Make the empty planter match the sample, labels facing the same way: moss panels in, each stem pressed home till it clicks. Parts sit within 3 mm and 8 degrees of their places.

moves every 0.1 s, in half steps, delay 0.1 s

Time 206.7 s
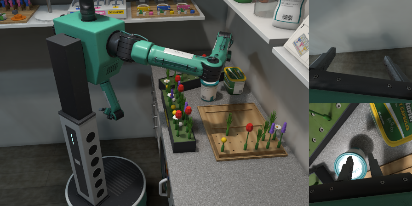C535 R596711646500598517598503479034e562659550 L400841717447544572575565516110e400731702

R484494389496506501500
R484494389496506501500
R485494387496504501500
R484494391496504501503
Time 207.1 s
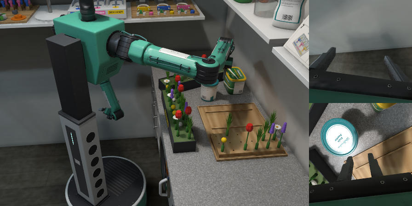C535 R593711621501599514597502475034e553650529 L400841717447544572575565516110e400731702

R484494391496506501500
R484494391496506501500
R482494389496506501500
R482494389496506501500e440454449
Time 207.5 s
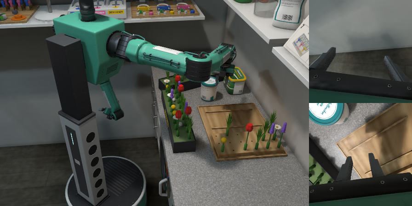C535 R590710597501599511596502471037e541638514 L400841717447544572575565516110e400731702

R484494389496506501500e439462453
R484494389496504501500
R482494391495504503500
R484494391496506501500
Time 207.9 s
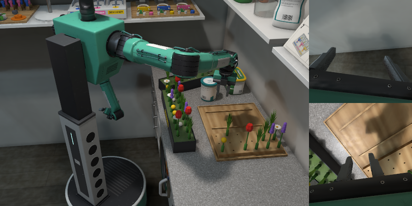C535 R587710572501600508594502467037e526627503 L400841717447544572575565516110e400731702

R486494392496506501500
R484492389496506501500
R484492389496506501500e444480477
R482494391496504501500e446488478
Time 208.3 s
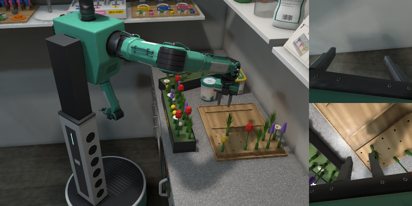C535 R584709548500600505593501463037e513619496 L400841717447544572575565516110e400731702

R482498389494506500500
R483510393494506500500
R484532404496506501500
R488552426
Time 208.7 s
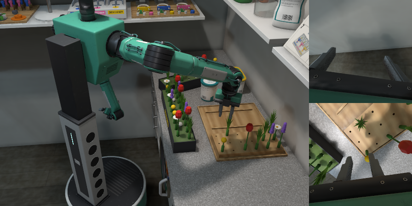C535 R581710523500600501591500459037e502616492 L400841717447544572575565516110e400731702

R493564454
R496556478498500499500
R496538493
R494518498
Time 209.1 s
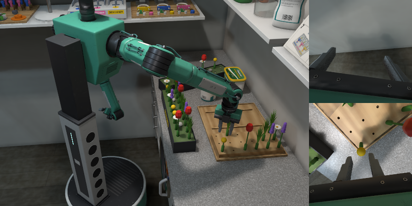C535 R579723512500600501590501457037e503619492 L400840717447544572575565516110e400731702

hold
R496498499
hold
hold
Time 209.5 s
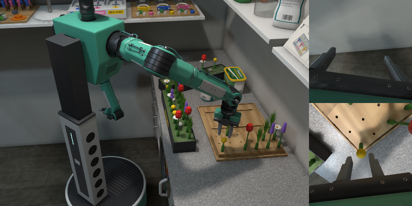C535 R579726512500600500590500457037e503620492 L400841717447544572575565516110e400731702

hold
hold
R498498501
hold
hold
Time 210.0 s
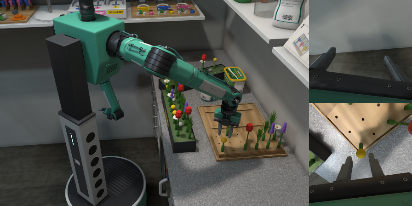C535 R579726512500600500590500457037e504620492 L400841717447544572575565516110e400731702

hold
R498508499
R498520499
R498532501
R498536501
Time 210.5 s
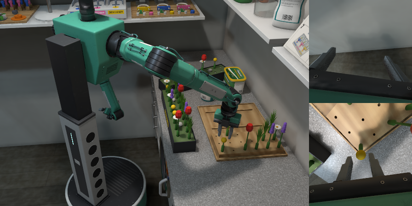C535 R579727512500600500590500457037e505621492 L400841717447544572575565516110e400731702

R496530499
R498518499
hold
hold
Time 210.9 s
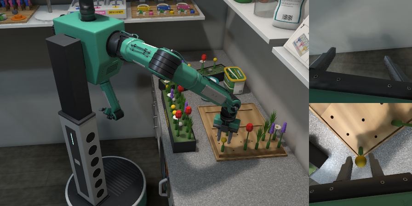C535 R579735512500600500590500457037e508623493 L400841717447544572575565515110e400731702

R496498501500500500463
hold
R498498499
hold
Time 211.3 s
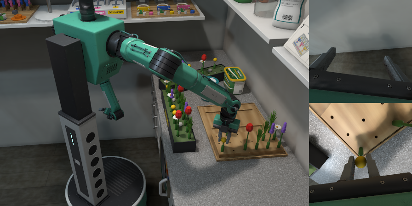C535 R579735512500600500590500457026e508623493 L400841717447544572575565516110e400731702

R498494499
R498484499
R498468501e483498493
R495448511e477488493
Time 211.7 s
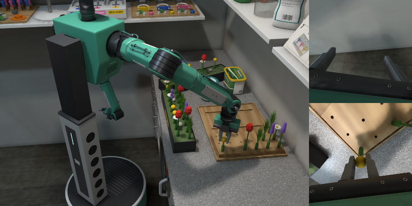C535 R579735512499600500590501457024e508623493 L400841717447544572575565516110e400731702

R490436526
R485448558500502500500
R480466590500504500500
R480476605500504500500
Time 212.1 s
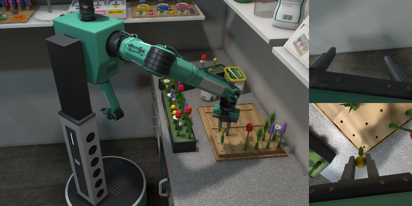C535 R578724516500600500590500457024e504619492 L400841717447544572575565516110e400731702

R478480604
R477480602500502500500
R476478603501504498500e528510510
R476478603502504501500
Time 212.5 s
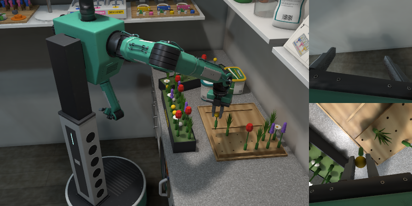C535 R574718542500600499589500454024e508617495 L400841717447544572575565516110e400731702

R478478604502504501500
R478478606
R478478604500502500500
R476478605502504501500
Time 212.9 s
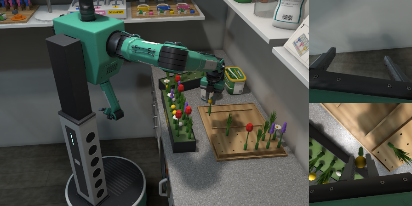C535 R569713565500600500588500452024e517620499 L400841717447544572575565516110e400731702

R476478603502504501500
R477478602500504500500
R476478603
R478478606500502500500
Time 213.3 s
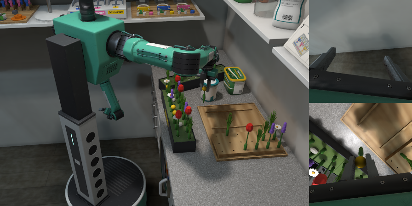C535 R565709588500600500586500449024e531629506 L400841717447544572575565516110e400731702

R478478606500504500500
R478480604502504501500
R478480604502504499500
R481478603
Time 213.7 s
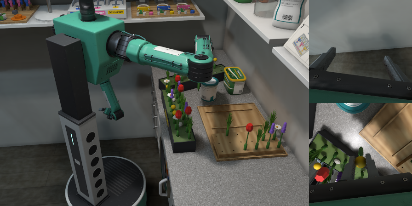C535 R561704612500600500585500447024e547643521 L400841717447544572575565515110e400731702

R482478603500502500500e558560609
R486482606500504500500e551550611
R490482605
R494484607500504500500
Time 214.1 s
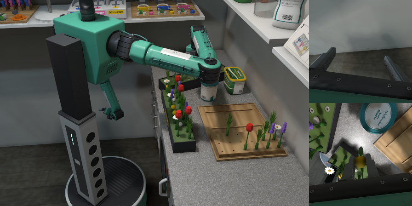C535 R558700635500600500583500445024e560657543 L400841717447544572575565515110e400731702

R498484606
R496488605501502498500
R486490604501502498500e511514612
R465494598502502499500e507492604
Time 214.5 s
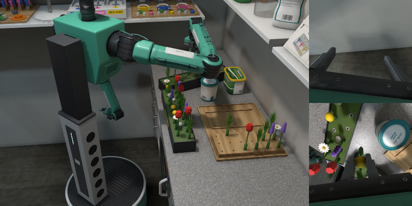C535 R558697659500600499582500443024e566664570 L400841717447544572575565515110e400731702

R448502587e500496592
R446532570e494518571
R454564551e490528555
R473576528500500500500
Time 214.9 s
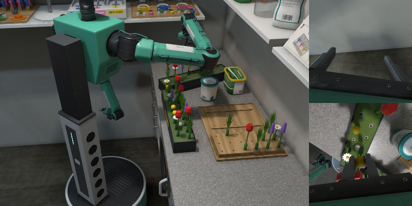C535 R549699679500600500582500442024e566665590 L400841717447544572575565516110e400731702

R486570511
R493550502
R496528499
R496512499
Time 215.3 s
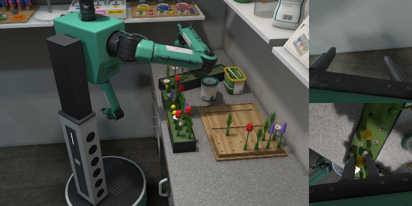C535 R545714683500600500582500442024e564671593 L400841717447544572575565515110e400731702

hold
hold
hold
R496510501
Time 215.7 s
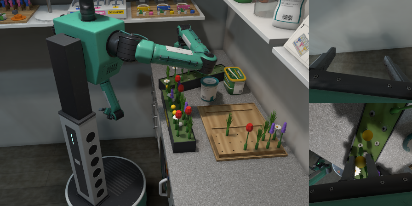C535 R545716683500600500582500442024e564672593 L400841717447544572575565516110e400731702

R493522502
R493524502
R494520500
R496518499
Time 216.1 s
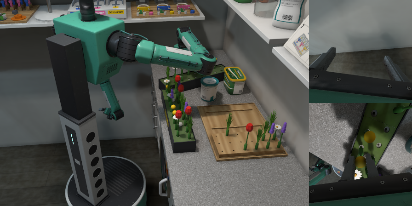C535 R545721683500600500582500442024e563674593 L400841717447544572575565515110e400731702

R496518499
R496522499
R496526499
R498526499
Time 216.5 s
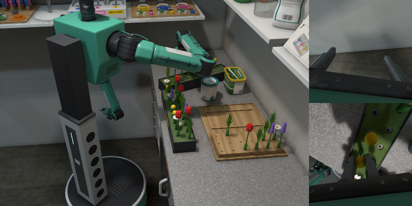C535 R544726683500600500582500442024e563676593 L400841717447544572575565516110e400731702

R498524499
R496524499
hold
hold
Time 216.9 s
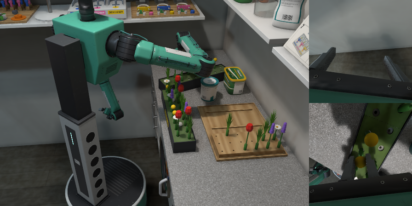C535 R544727683501600500582500442024e562677592 L400841717447544572575564516110e400731702

hold
R496516499
R496506499
R496500499
R496494501
